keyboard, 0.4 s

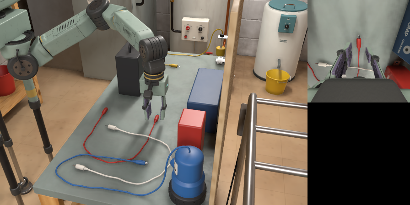R -9 654 895, 1 100 3, 96 0 -26, 38. Base. Camera 694, -1 56 83, 100 2 0

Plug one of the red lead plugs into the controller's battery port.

> a1 f19
